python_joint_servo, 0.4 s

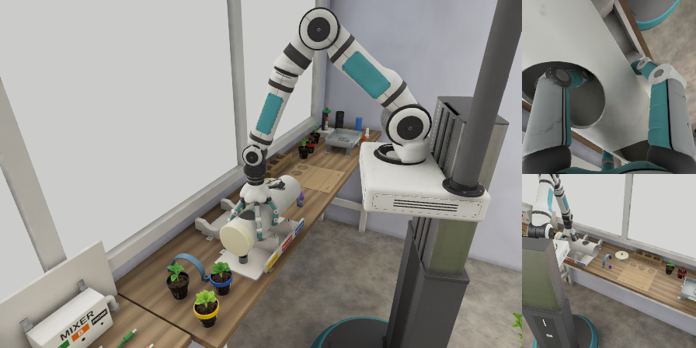R joints -4 39 119 5 20 -73, 504 39 125, 2 3 -100, 30 95 4, 146, tips 0 -49 147, 59 -20 148, 60 76 143, -60 76 143, -59 -21 148. Torso joints 874. Base. Camera 256 979 785, 21 -87 -44, -98 -22 -3
arm.servo_j([-0.067, 0.687, 2.081, 0.091, 0.353, -1.282])
arm.gripper.move(0.146)
arm.move_thumb(0.000, -0.049, 0.147)
arm.move_index(0.059, -0.020, 0.148)
arm.move_middle(0.060, 0.076, 0.143)
arm.move_ring(-0.060, 0.076, 0.143)
arm.move_little(-0.059, -0.021, 0.148)
torso.move(0.874)
base.move(0.000, 0.000, 0.000)

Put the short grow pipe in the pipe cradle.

arm.servo_j([-0.063, 0.708, 2.068, 0.112, 0.350, -1.307])
arm.gripper.move(0.131)
arm.move_thumb(0.000, -0.048, 0.147)
arm.move_index(0.038, -0.012, 0.146)
arm.move_middle(0.031, 0.064, 0.151)
arm.move_ring(-0.029, 0.065, 0.150)
arm.move_little(-0.036, -0.011, 0.146)
